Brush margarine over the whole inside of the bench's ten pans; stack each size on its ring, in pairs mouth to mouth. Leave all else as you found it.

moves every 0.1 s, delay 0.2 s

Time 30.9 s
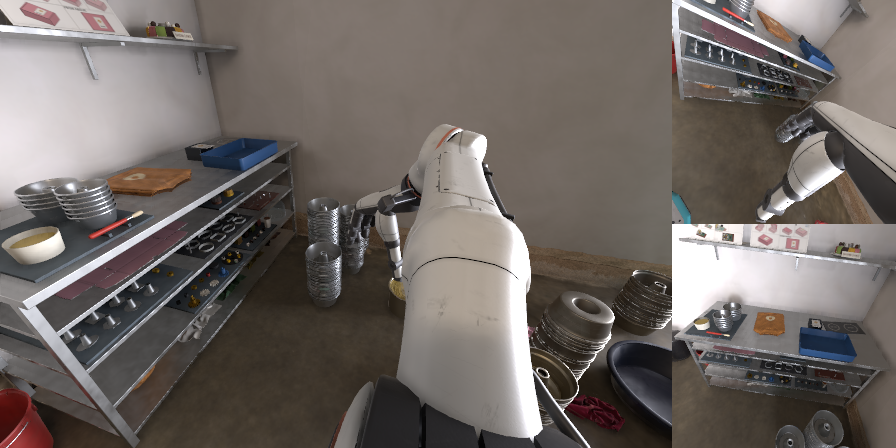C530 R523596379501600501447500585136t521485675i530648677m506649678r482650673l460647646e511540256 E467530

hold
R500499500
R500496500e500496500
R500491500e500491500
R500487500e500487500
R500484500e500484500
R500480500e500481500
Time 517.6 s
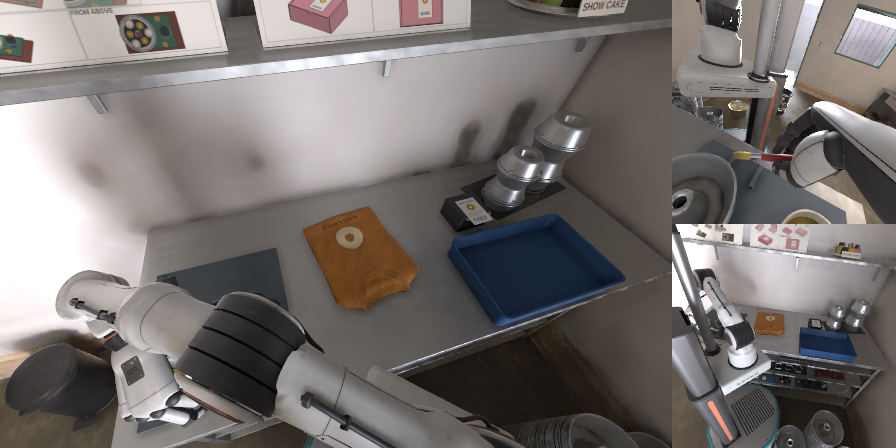C550 R429669277531595498539486409007t521551676i534579678m509579679r486558581l469559573e478575269 E526550

R464457517502495529500
R465467516502495526500
R469481512501495522500
R475494508500496516500
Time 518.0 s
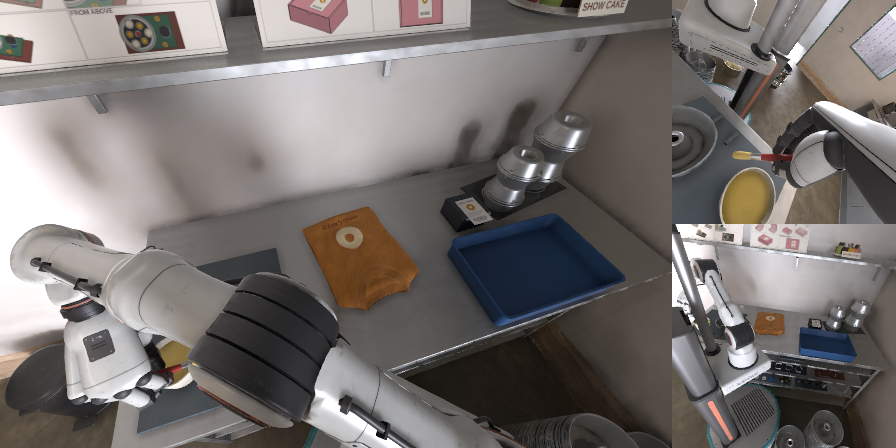C550 R409652283489599500547505412007t521551676i534579678m510579679r486560580l469559572e487563268 E526550

R482500505500497511500
R492502502
R499501500500500502500
Rt502523492i497487495m498489494r500501499
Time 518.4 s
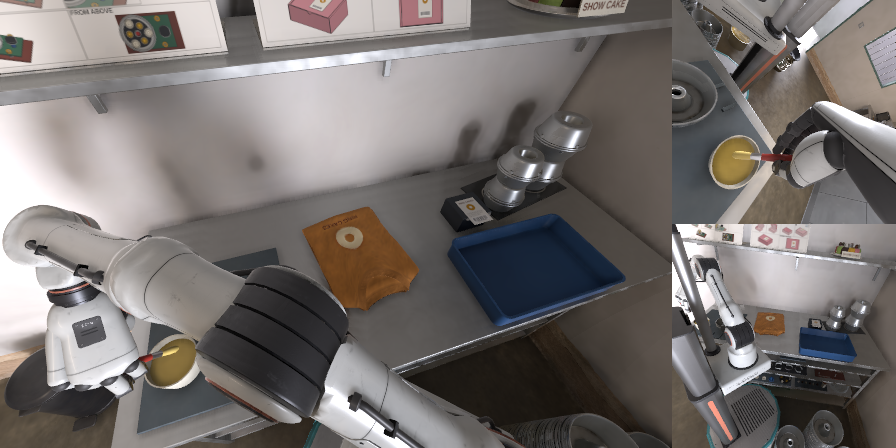C550 R398649286469595499550515415007t521551676i534579678m510579679r486560580l469559572e489561269 E526550

Rt501519494i498489496m499491496
hold
hold
hold
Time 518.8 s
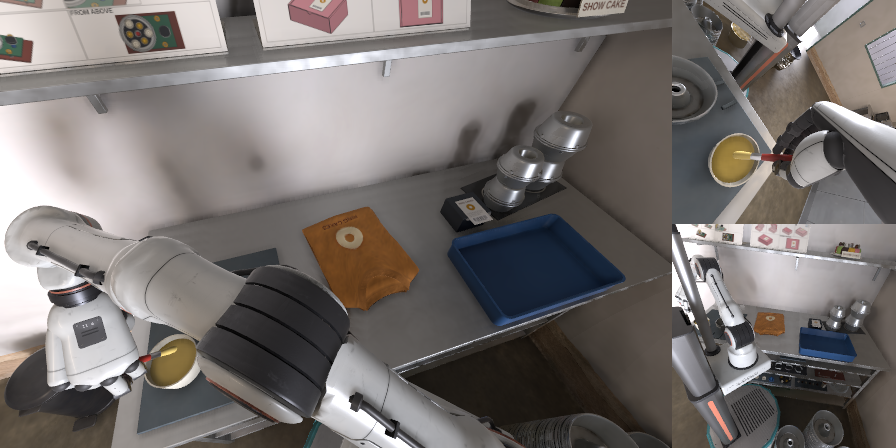C550 R398650286468595499550516415007t521550677i534579678m509580679r486561579l469559572e489561269 E526550

R503514505501500499500
R504528509502500499500
R503529506t502521493i497488496m499490495
R499517498t502524492i497487495m499489495
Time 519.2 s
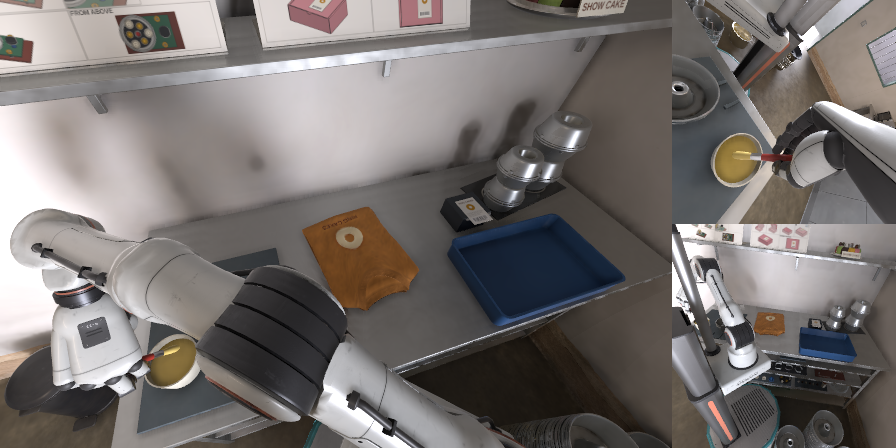C550 R398652287469595499550516415008t521550677i534579678m509580679r486561579l469559572e488562269 E526550

R495507489t502526491i496486495m499488494
R491502483t502525491
R488499480t502519494i497489496m499491496
R488499481
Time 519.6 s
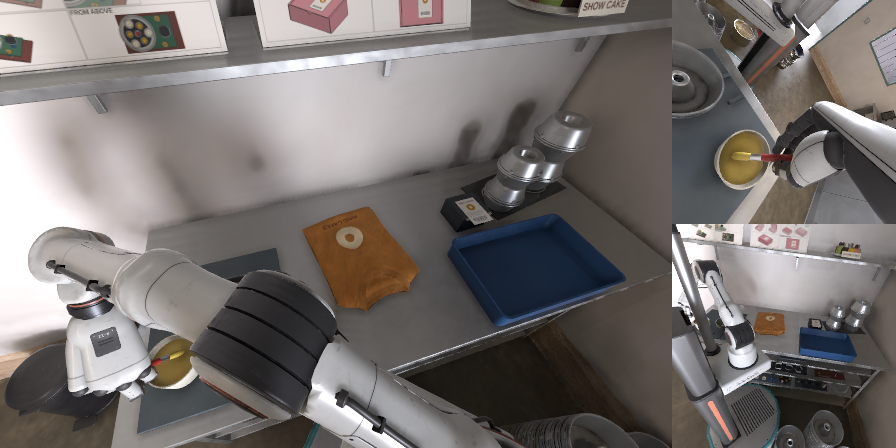C550 R397661285469595500550516415007t521551677i534579678m509580679r486561579l469559572e486564269 E526550

R489499483
R492498485m499490495
R497488493
R502479501
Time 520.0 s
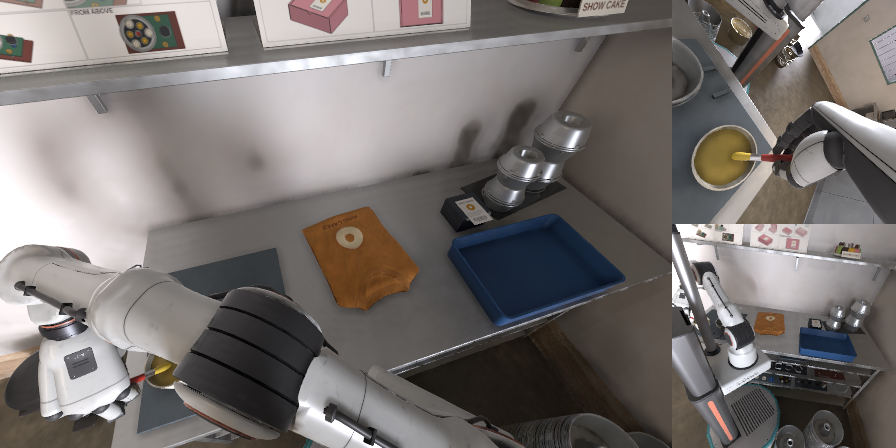C550 R391661277470595501550517415008t521550677i534579678m509580679r486561579l469559572e484566266 E526550

R508474507498500501500t502521493i498488495
R515475510496500501500
R527477516493499502500t503524492i497487495m499489495
R537482522490499504500t503526491i496486495m499487494
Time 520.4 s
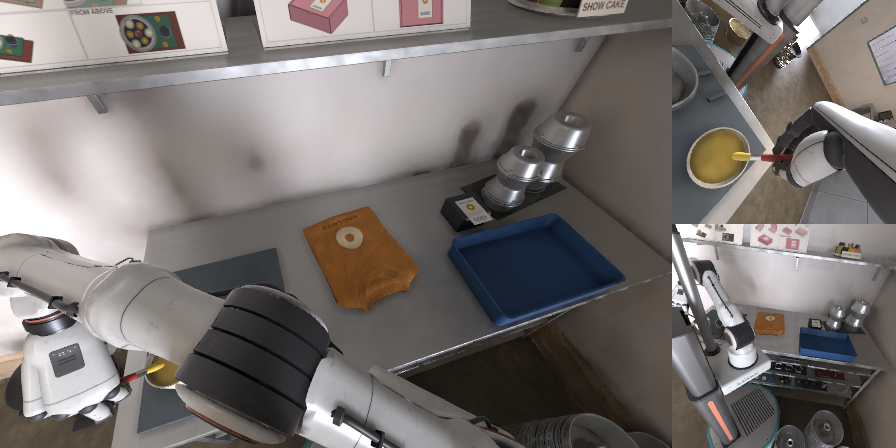C550 R393652278469595499550516415007t520550677i534578678m509580679r486561579l469559572e485564266 E526550

R544486526488499505500t503528490i496485494m499487493
R547490527488499505500
R550492527488499505500
R550494525488499506500
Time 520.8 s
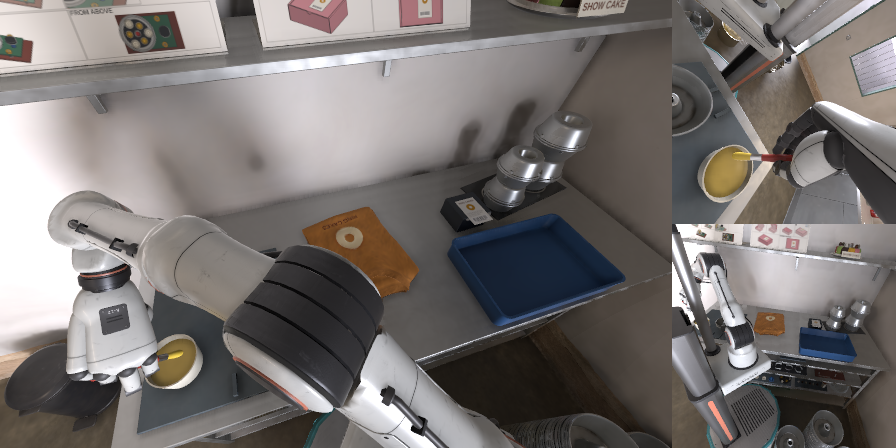C550 R405645285463592487550508414007t520551676i534579678m509580679r486561579l469559572e496556270 E526550

R550495523488500506500
R550496522489500506500
R550497522490500507500
R550498520490501507500
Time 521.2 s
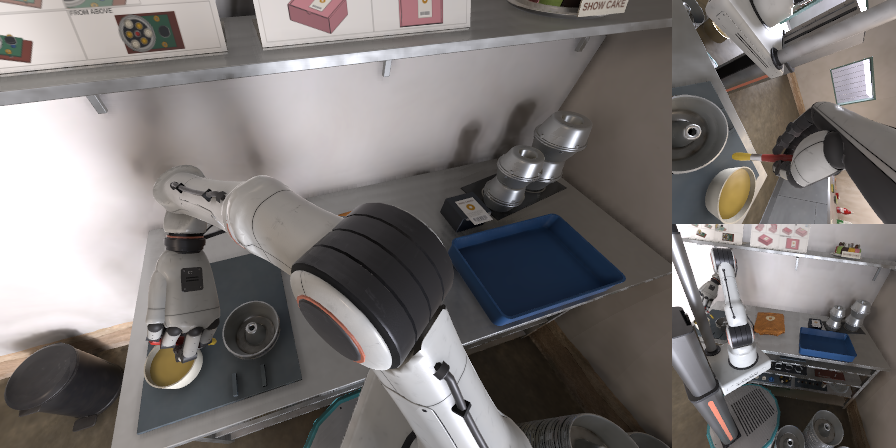C550 R426642295454584472550498413007t520551676i534578678m508579679r486561579l469559572e508550276 E526550

R545500516491501507500
R539502513493501506500
R530503510495500504500
R521502506497500503500
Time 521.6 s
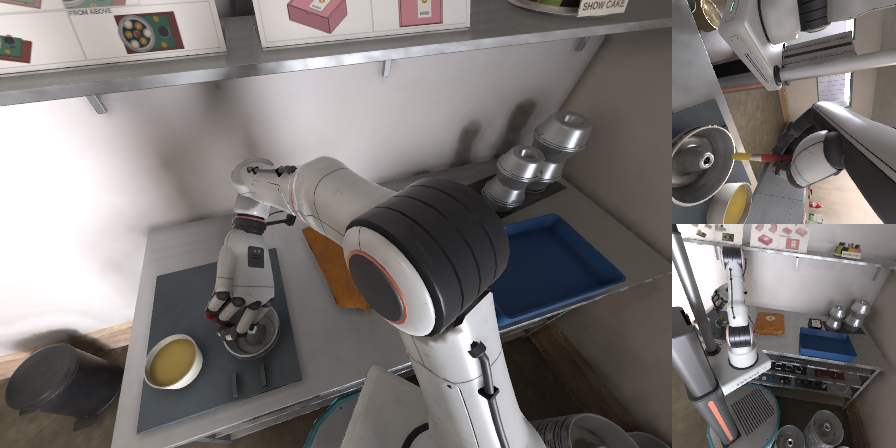C550 R448641303443572460549491413007t520551676i534578678m508579679r486561579l469559572e518547280 E526550

R511501503498500501500
Rt504525492i497486495m500489495
Rt503519494i498489496m500492496
hold
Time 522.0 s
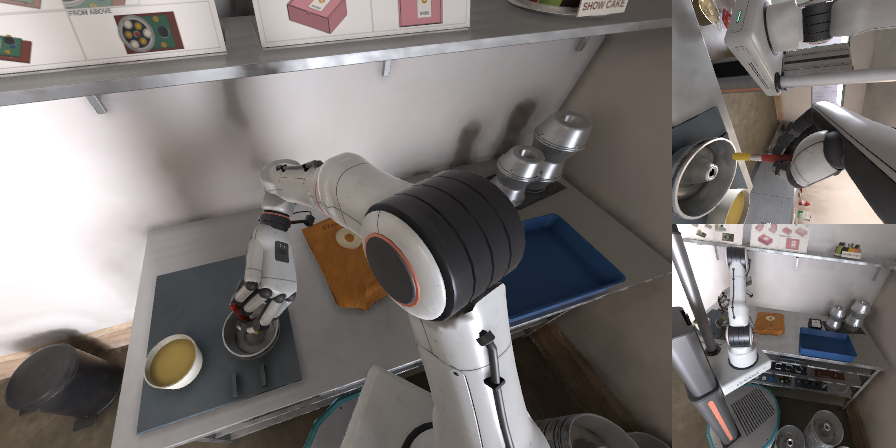C550 R455641305440568458549490414007t520551677i534578678m508579679r486561579l469559572e522547283 E526550

hold
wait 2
R501500498
hold
hold
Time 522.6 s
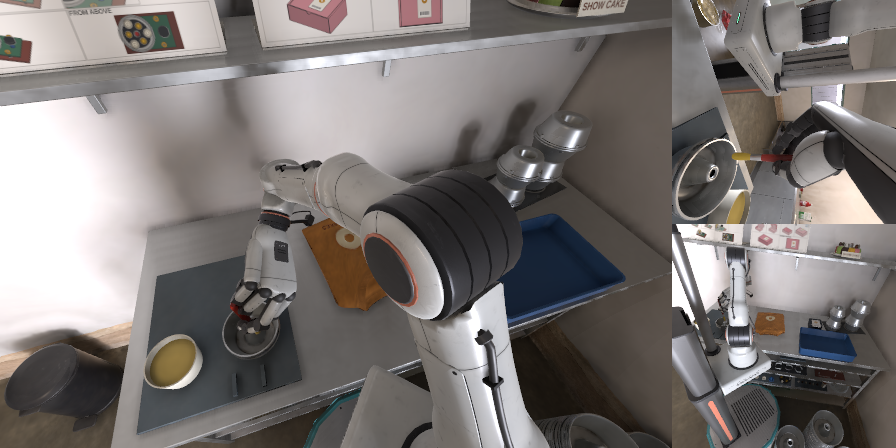C550 R455641305440568458549489414007t520550677i534578678m509580679r486561579l469559572e522547283 E526550

hold
R499512497499501500500
R497525493
R498527487499501500500t503521493i497487495m499491496
R498519482t503524492i496486495m499489495
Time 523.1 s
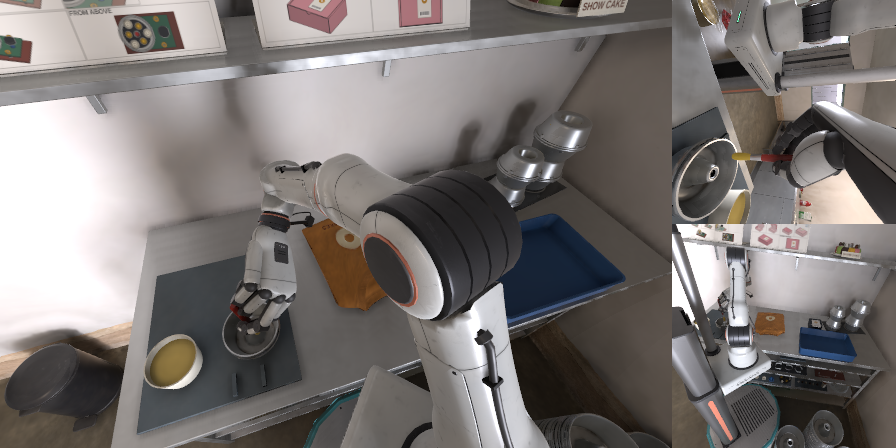C550 R455643305440568458549489413007t520550677i534578678m509580679r486561579l469559572e521548284 E526550

R490510481t503526490i496485494m499488494
R479502485t504528490
R469499497i496484493
R463499509t503521493i497487495m500490496
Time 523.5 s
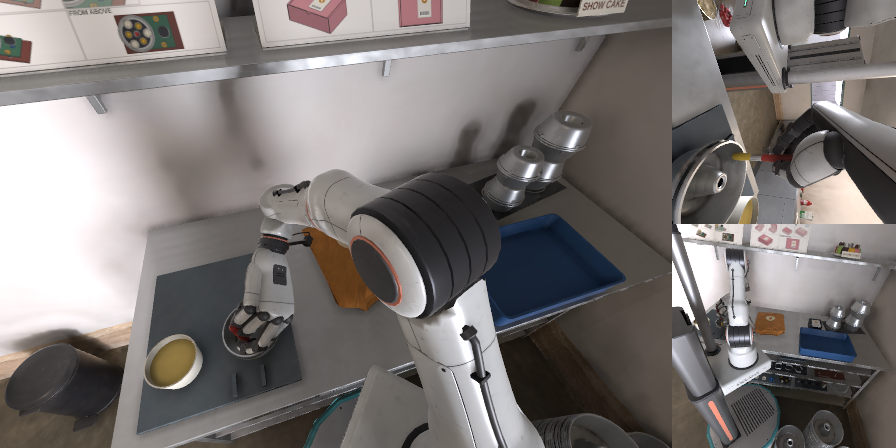C550 R452653298440567457548488413007t520551677i534578678m509580679r486561579l469559572e518549284 E526550

R466499522t503519494i497488495m500491496
R474499532t503521493i497487495
R486499539t504523492i497486495m499489495
R498500541t504526490i497484494m499488494
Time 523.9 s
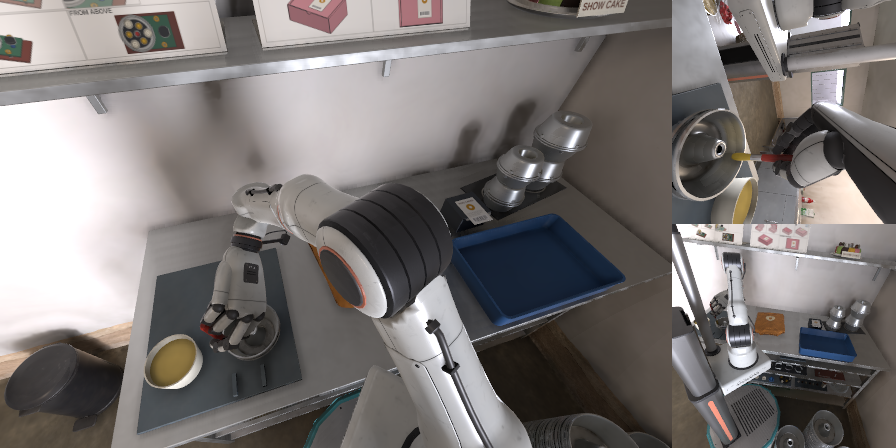C550 R437652302441568457548488413007t520551677i534579678m509580679r486561579l469559572e511555288 E526550

R512499540500501502500t504527490i497483493
R524499537m499488494
R534499527
R539499515
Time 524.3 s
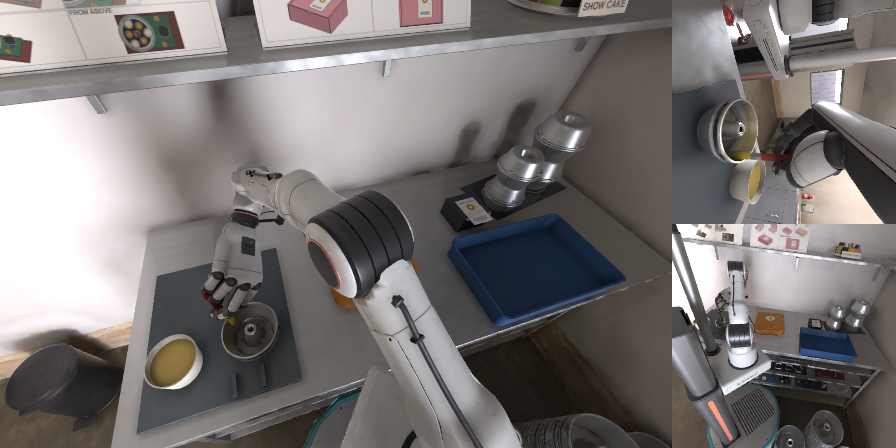C550 R434653316441568457549487414007t521551676i534579678m509580679r486561579l469559572e508566297 E526550

R543499501t503524491i496485494m500490495
R542499489t502521493i496487495m500492496
R536499476t503524491i496486494m500490495
R528499467t503526491i496485494m499489495
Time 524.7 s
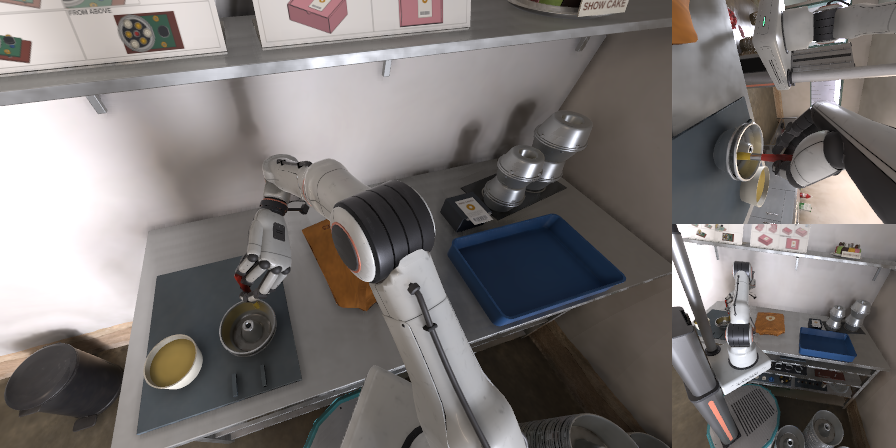C550 R449652326439567457548488413007t521551677i535578678m509579679r486561579l469559572e516564300 E526550

R516499460t504528489i496484493m499488494
R505499457t504528490
R490499458
R478499462
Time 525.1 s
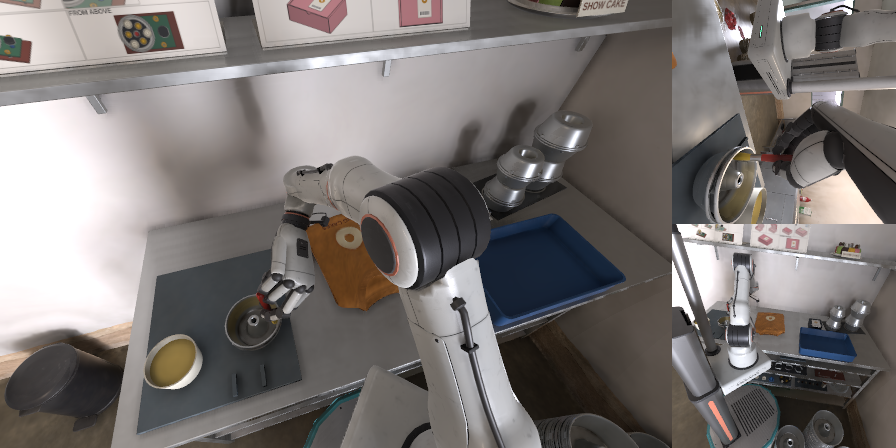C550 R463653313438567458547489413007t520550677i534578678m509579679r486561579l469559572e522553291 E526550

R467499472
R461499483
R459499496
R459500508t504525491i496485494m499490495
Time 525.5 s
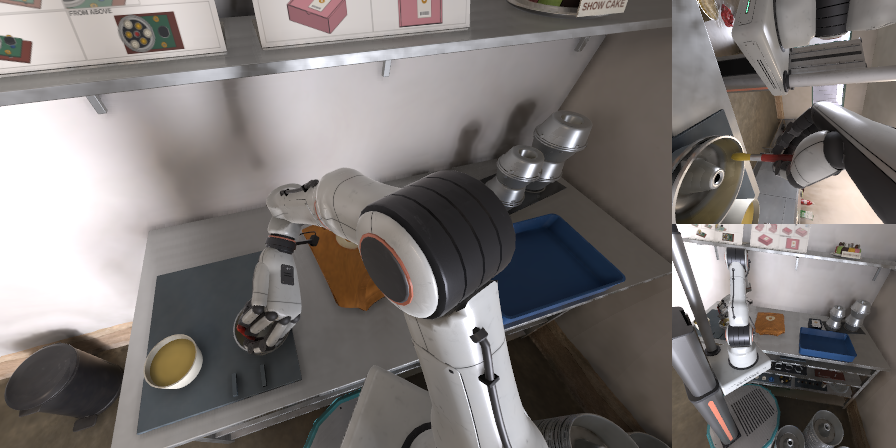C550 R454652299439568458548489413007t520551676i534578678m509580679r486561579l469559572e520548284 E526550

R467505522t504526490m499489494
R475510532t504528490i496484494
R488513538
R501513539t504527490
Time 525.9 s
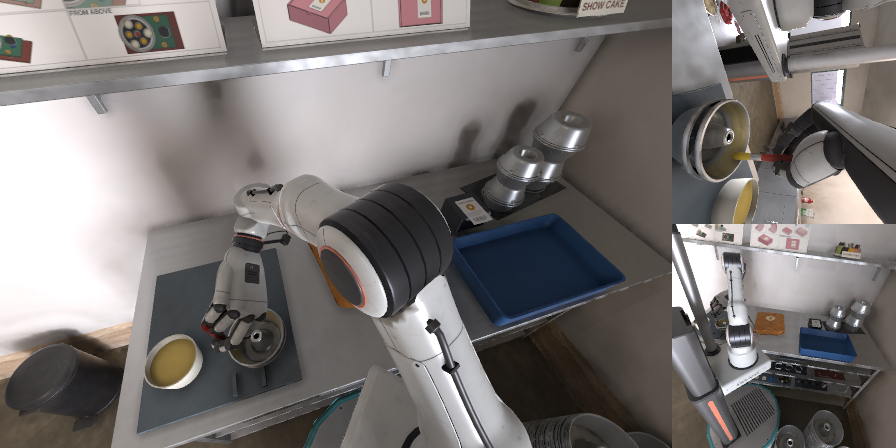C550 R439653300440568457548488413007t520551676i534578678m509580679r486561579l469559572e511556288 E526550

R513512536
R523511531
R530507522
R535502513
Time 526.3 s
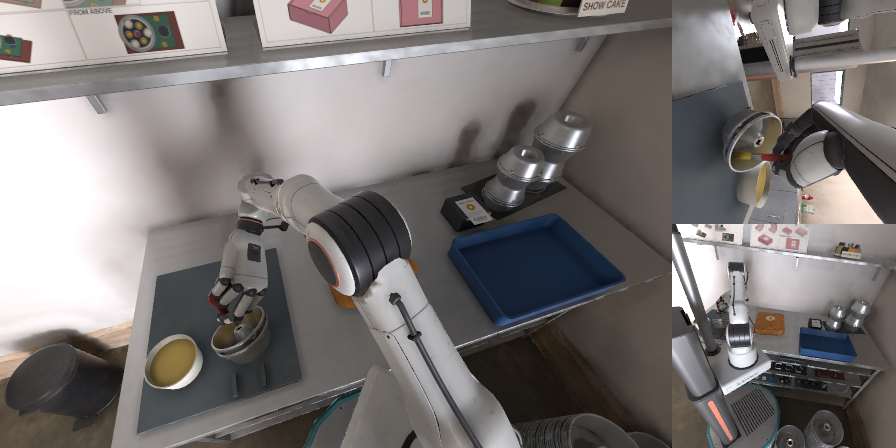C550 R437659318440567456549487414007t521551676i533579678m509579679r486561579l469559572e508567298 E526550

R537500501
R535499490t503525491i497484494m499490496
R530499479t504527490i497483493m499489495
R524499472
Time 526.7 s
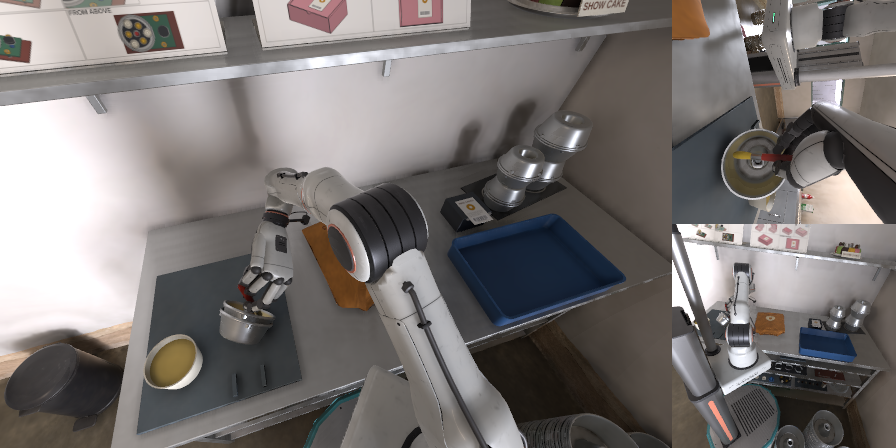C550 R451661324439567457548488413007t521551676i533579678m509579679r486561579l469559572e514566301 E526550

R514499466
R503498464
R491499465
R484499469
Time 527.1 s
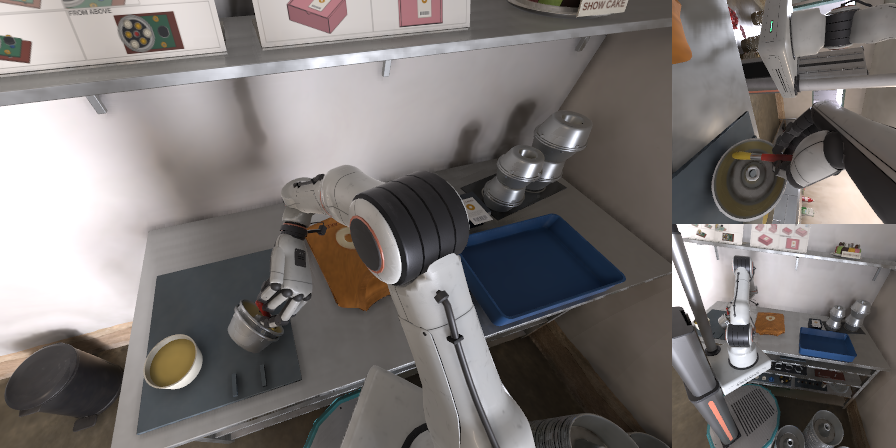C550 R461661313439567458548489413007t521551676i534578678m509579679r486561579l469559572e520556295 E526550

R488499481
hold
hold
R500499500t503521493i496487495m500492496
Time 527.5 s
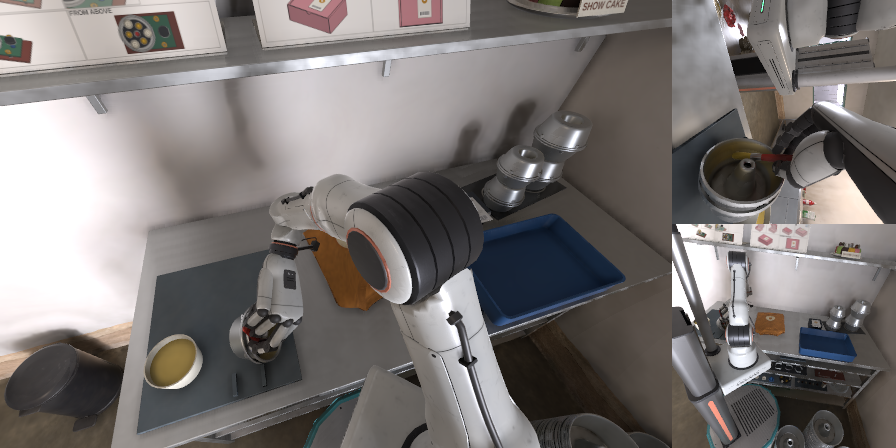C550 R456661301439567458548488413007t521551676i534578678m509579679r486561579l469559572e518552288 E526550

Rt503519494m500493497
hold
R500499499
hold
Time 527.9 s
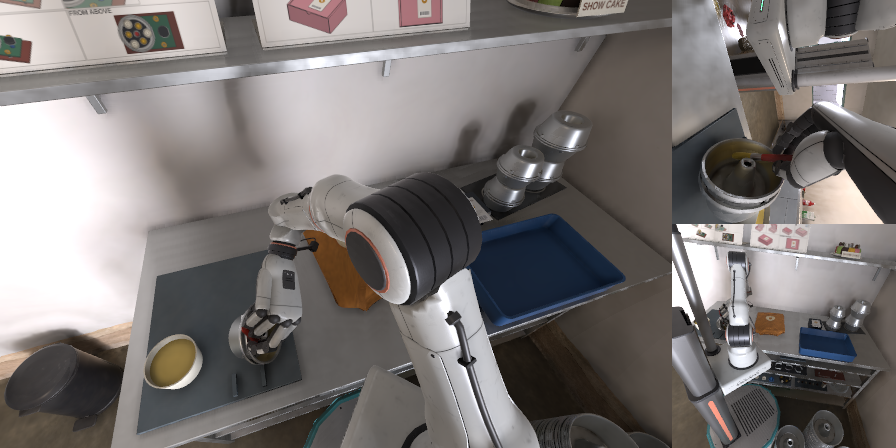C550 R456661301440567457548488413007t521551677i534579678m509580679r486561579l469559572e518552289 E526550

R500499499
hold
hold
R498499498
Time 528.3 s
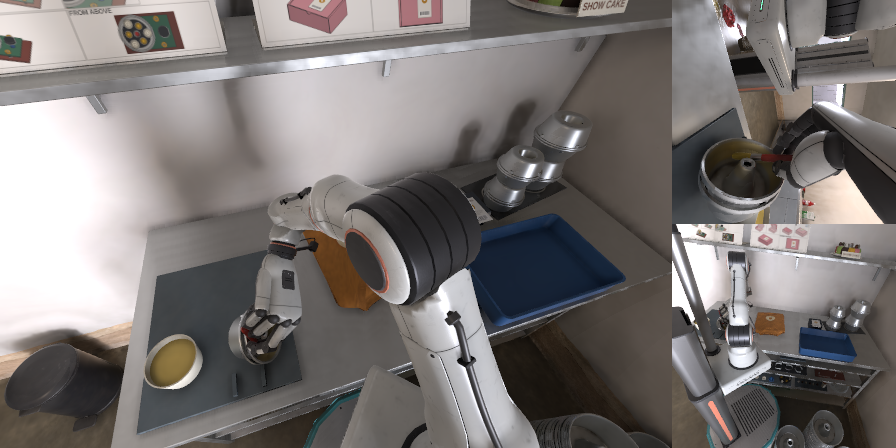C550 R456661301440567457548488413008t521550677i533579678m510580679r486561579l469559572e518552289 E526550

R486499494
R472500492
R465500498
R467499507t503521493m499492496
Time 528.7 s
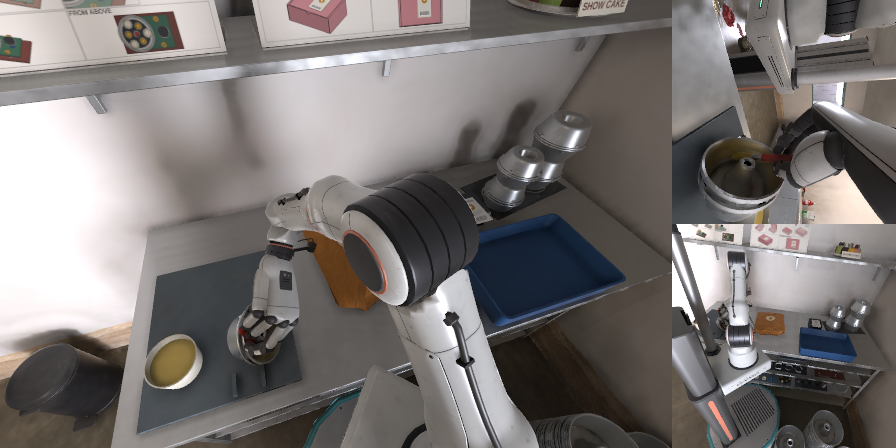C550 R453661300439567457548488413008t521550677i533579678m510580679r486561579l469559572e517553288 E526550

R472499519t503524491i497485494m499491495
R478500527t504527490i497484494m499489495
R488500533t504528489i497483493
R498499535t504527490m499489495
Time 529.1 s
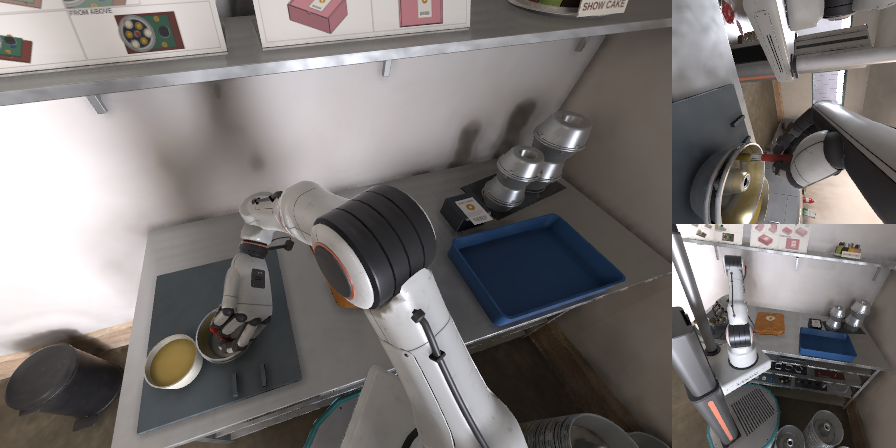C550 R439661303440568457549488413007t520551677i533579678m509580679r486561579l469559572e510559291 E526550

R510499535
R520499531
R529500522
R533499512t503525491i496485494m499490495
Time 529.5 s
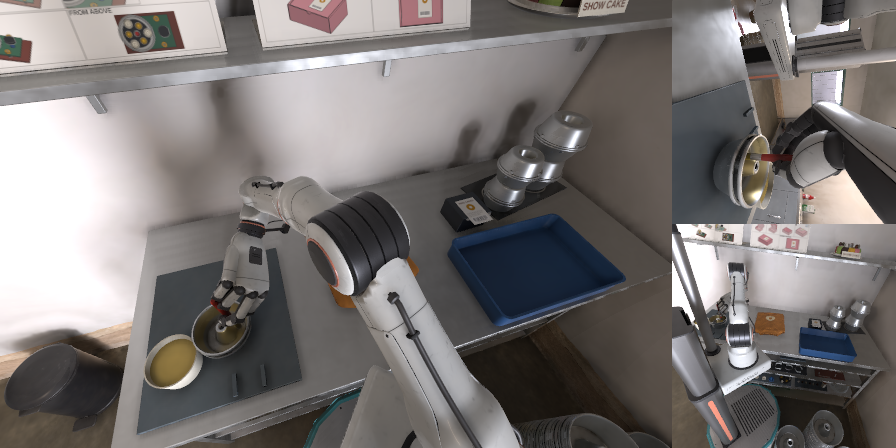C550 R437661318440567456549487414007t521551676i535578678m509579679r486561579l469559572e508568299 E526550

R529496497t503523492m499491496
R521493484t503519494i496487495m500493497
R510492480t503522492i496486494m500491496
R503491483t504525491i496485494m500490495
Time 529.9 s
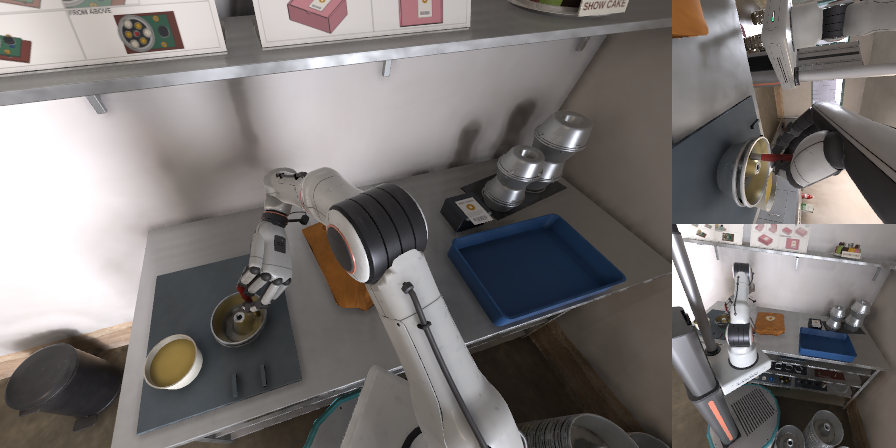C550 R449660323439567457548488413007t521551676i534578678m509579679r486561579l469559572e514566301 E526550

R499486488t504528489i496483493m499489494
R499482492t503521493i497486495m499492496
R508489495t504522492
R517501495t504521493
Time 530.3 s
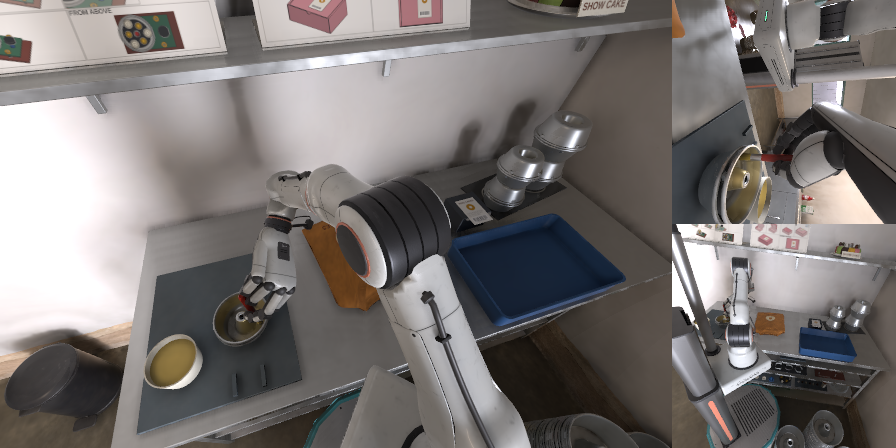C550 R452656317439567458548488413007t520551676i533579678m509579679r486561579l469559572e516559295 E526550

R517510488t504524492i497485494m499491496
R509512480t504527490i497484493m499489495
R496508480t504528490
R487501487
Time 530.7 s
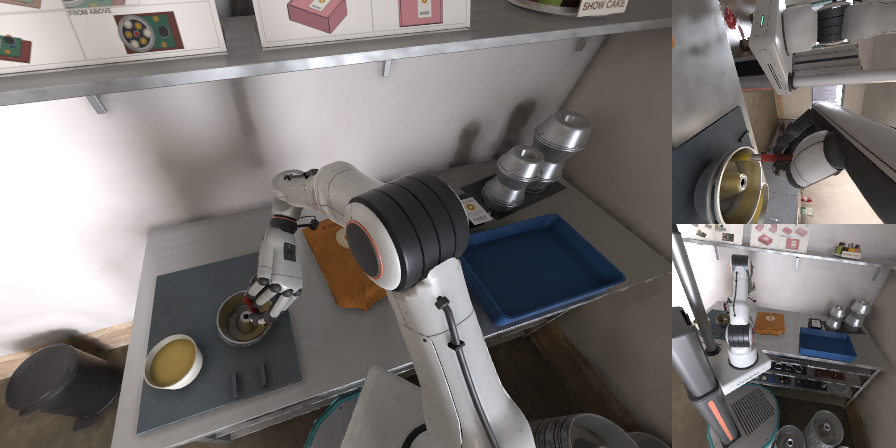C550 R456656313439567458548488413007t520550676i534578678m509580679r486561579l469559572e519556293 E526550

R488491496t505525491i496486494m500490495
R494483499t505527491i496485494m500489495
R498489491t506528490i496484494m499488494
R497500482t505525491i496485494m499490495
